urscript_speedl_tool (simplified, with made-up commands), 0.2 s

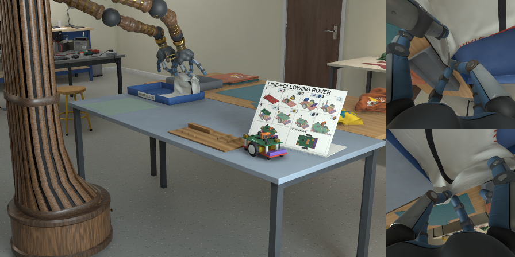R -25 519 3197, 29 93 25, 49 -36 79, 0, tips 0 -9 179, 116 0 177, 2 10 180, -116 0 177. L -149 519 3344, 29 92 25, -53 37 -76, 0, tips 0 12 178, 115 0 177, -2 -7 178, -115 0 177. Base. Camera 1467, 0 27 96, 100 1 0

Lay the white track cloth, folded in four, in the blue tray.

right: speedl(in_tool([0.025, -0.084, 0.029, 0.19, 0.06, 0.00]), a=5)
right: rq_move(255)
right: set_thumb([0.000, 0.000, 0.000])
right: set_index([0.000, 0.000, 0.000])
right: set_middle([0.000, 0.000, 0.000])
right: set_ring([0.000, 0.000, 0.000])
left: speedl(in_tool([-0.022, 0.085, 0.027, -0.22, -0.04, 0.00]), a=5)
left: rq_move(255)
left: set_thumb([0.000, 0.000, 0.000])
left: set_index([0.000, 0.000, 0.000])
left: set_middle([0.000, 0.000, 0.000])
left: set_ring([0.000, 0.000, 0.000])
set_base([0.000, 0.000, 0.00])
